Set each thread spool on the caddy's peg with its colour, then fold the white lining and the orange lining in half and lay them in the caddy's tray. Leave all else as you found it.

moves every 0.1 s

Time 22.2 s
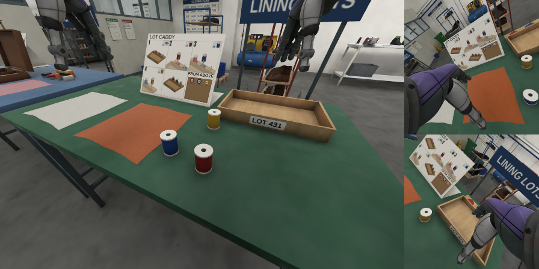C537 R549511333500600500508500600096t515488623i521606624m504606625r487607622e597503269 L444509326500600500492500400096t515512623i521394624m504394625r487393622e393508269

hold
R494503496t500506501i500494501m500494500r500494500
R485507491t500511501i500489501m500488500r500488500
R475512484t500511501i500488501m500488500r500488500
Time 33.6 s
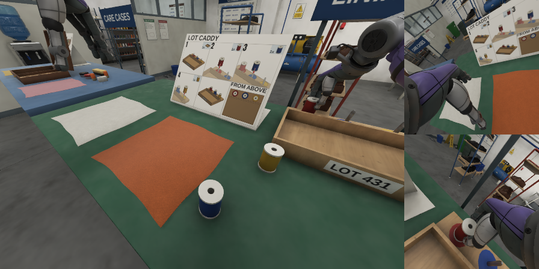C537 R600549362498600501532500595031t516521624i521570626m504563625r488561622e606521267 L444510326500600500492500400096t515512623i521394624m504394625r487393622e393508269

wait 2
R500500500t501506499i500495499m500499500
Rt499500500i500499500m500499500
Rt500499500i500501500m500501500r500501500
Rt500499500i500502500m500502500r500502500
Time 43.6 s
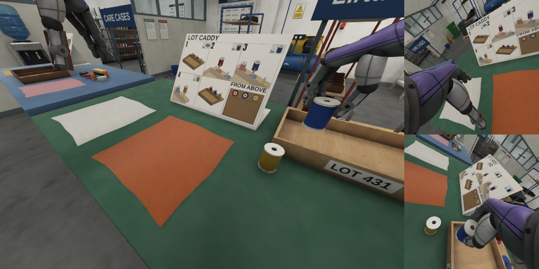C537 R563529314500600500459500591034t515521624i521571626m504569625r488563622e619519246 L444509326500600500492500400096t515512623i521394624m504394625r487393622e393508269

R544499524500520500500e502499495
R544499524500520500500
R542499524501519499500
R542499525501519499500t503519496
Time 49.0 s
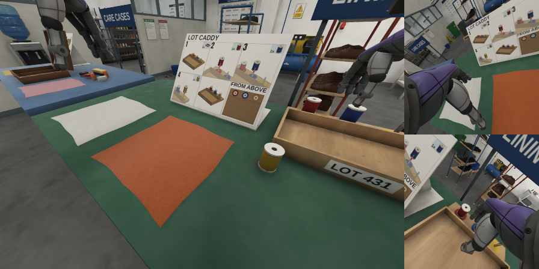C537 R591530330499600502537499593064t515507624i521586625m504586625r488587622e617517250 L444509326500600500492500400096t515512623i521394624m504394625r487393622e393508269

R447503473499494500500
R448503474499494500500
R448503474499494501500
R448502474499494501500
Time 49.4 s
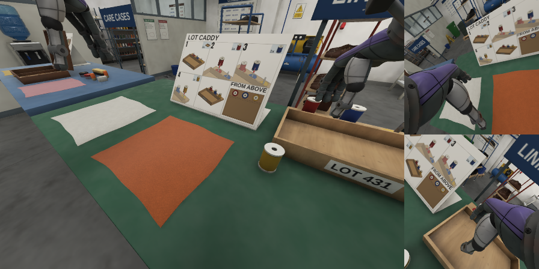C537 R569531319499600501529499596064t515507624i521586625m504586625r488587622e616516251 L444509326500600500492500400096t515512623i521394624m504394625r487393622e393508269

R447502474499494500500e489488514
R448503475499494500500
R448507474499494500500
R453512477499495500500
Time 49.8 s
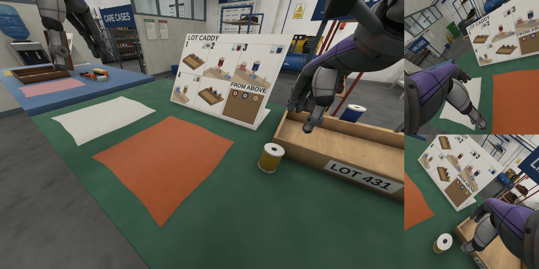C537 R548533309500600501521499598064t515507624i521586625m504586625r488587622e611512258 L444510326500600500492500400096t515512623i521394624m504394625r487393622e393508269

R467518483499496500500
R484521492
R495515497
hold
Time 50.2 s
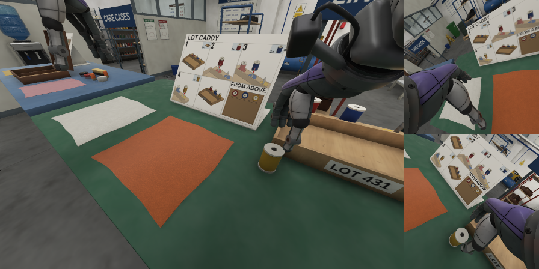C537 R542540305500600500518500598064t515507624i521586625m504586625r488587622e608512262 L444510326500600500492500400096t515512623i521394624m504394625r487393622e393508269

hold
hold
R501509501
R501519500
R501525500
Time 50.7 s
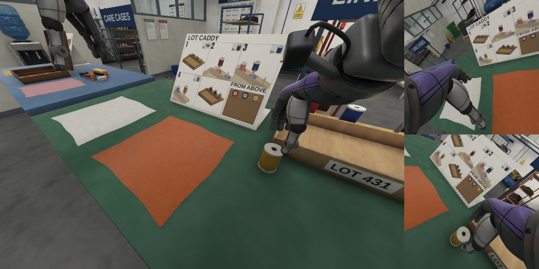C537 R542543306500600500518500598064t515507624i521586625m504586625r488587622e608514262 L444510326500600500492500400096t515512623i521394624m504394625r487393622e393508269

R500526500
R500524500
R500520500
R500513500
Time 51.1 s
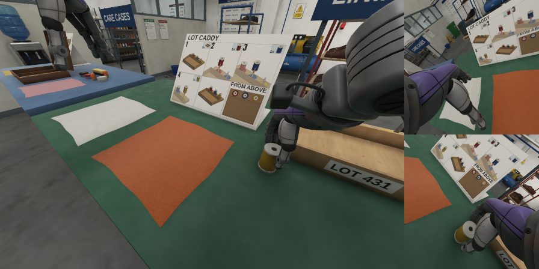C537 R542552305500600500518500598064t515507624i521586625m504586625r488587622e610519262 L444510326500600500492500400096t515512623i521394624m504394625r487393622e393508269

Re500499499
hold
Rt500503500i500497500m500497500r500498500
Rt500505500i500494500m500495500r500496500
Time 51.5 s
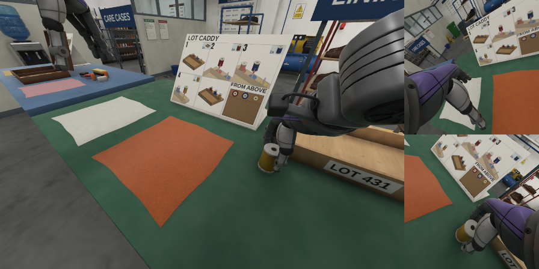C537 R542555306500600500518500598063t515507624i521586625m504586625r488586622e610519262 L444510326500600500492500400096t515512623i521394624m504394625r487393622e393508269

Rt500505500r500495500
Rt500505500i500495500m500495500r500495500
Rt500504500i500495500m500495500r500495500
Rt500504500i500495500m500495500r500495500
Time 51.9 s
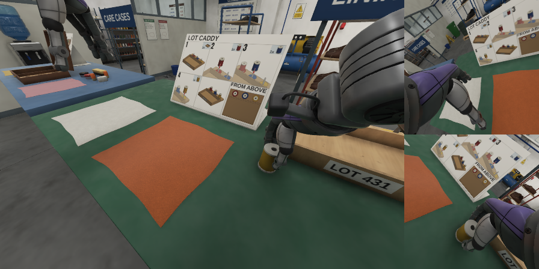C537 R542555306500600500518500598051t515513624i521579625m504579625r488580622e610519262 L444510326500600500492500400096t515512623i521394624m504394625r487393622e393508269

Rt500504500i500495500m500495500r500495500
Rt500504500i500495500m500495500r500494500
Rt500504500i500495500m500495500r500494500
Rt500504500i500495500m500495500r500494500
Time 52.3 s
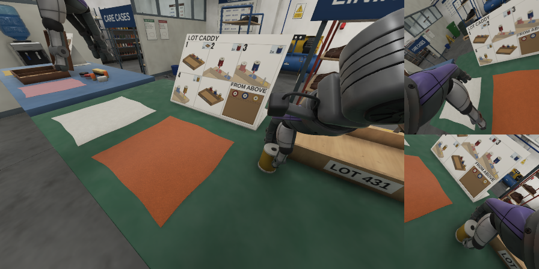C537 R542555306500600500518500598041t515517624i521573625m504574625r488575622e610519262 L444510326500600500492500400096t515512623i521394624m504394625r487393622e393508269

Rt500504500i500495500m500495500r500494500
Rt500499500i499500500m500495500r500494500
Rt500499500i500501500m500495500r500494500
Rt500504500i500497500m501500500
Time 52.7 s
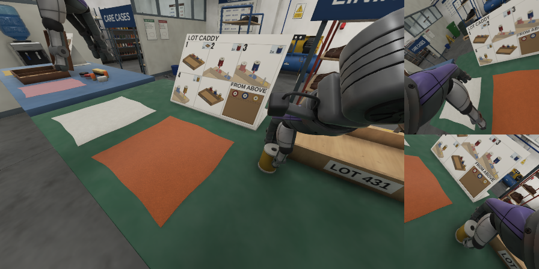C537 R542555306500600500518500598038t515517625i521572626m504568625r488566622e610519262 L444510326500600500492500400096t515512623i521394624m504394625r487393622e393508269

Rt500512498i500493499m500500499
Rt501513498m500500499
Rt501510498
Rt501510498i499493498m500497499
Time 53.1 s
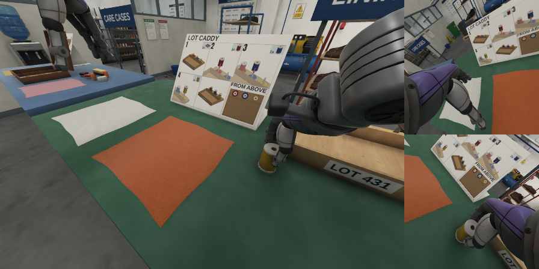C537 R542555306500600500518500598035t515520624i521571626m504569625r488564622e610519262 L444510326500600500492500400096t515512623i521394624m504394625r487393622e393508269

Rt501512498i499492498m500496499
hold
Ri500491498
R500497500
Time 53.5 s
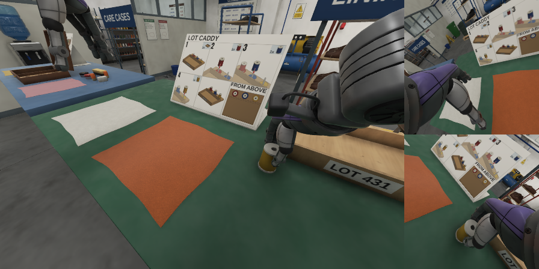C537 R542555306500600500518500598035t515520624i521571625m504569625r488564622e610519262 L444510326500600500492500400096t515512623i521394624m504394625r487393622e393508269

R500485500
R501470500
R504455501
R510448502500501500500
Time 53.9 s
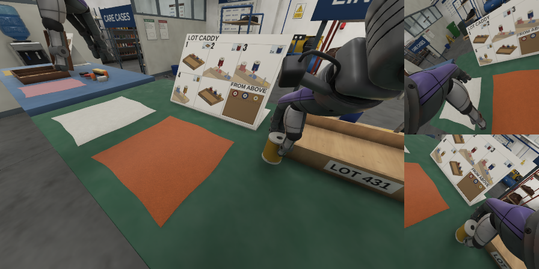C537 R542544306500600500518500598034t515520624i521571625m504569625r488564622e609515262 L444510326500600500492500400096t515512623i521394624m504394625r487393622e393508269

R525457506500503500500t501513497
R541470510500506500500t501515497i500490498e514495478
R552485512500508500500t501517497i500489498m500496499e519504473
R557494513500508500500e520510471
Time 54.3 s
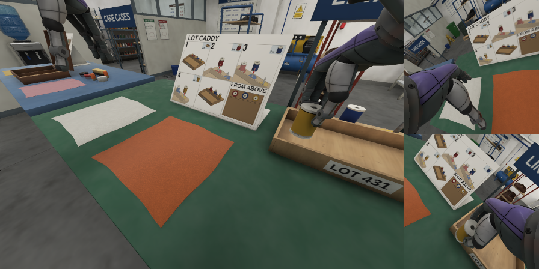C537 R554531309500600500524500597034t515521624i521571625m504569625r488564622e613512254 L444510326500600500492500400096t515512623i521394624m504394625r487393622e393508269

R557499514500508500500
R558499515500508499500
R557499514500508499500
R558499514500508499500
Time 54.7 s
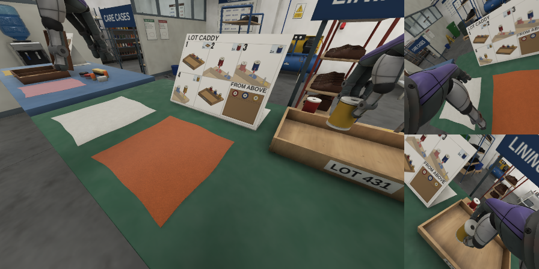C537 R581529315500600500536501593034t515521624i522571626m504569625r488564622e619517245 L444510326500600500492500400096t515512623i521394624m504394625r487393622e393508269

R559498514501508500500
R558498514501508500500
R558499514500508499500
R557499514500508499500e501499496
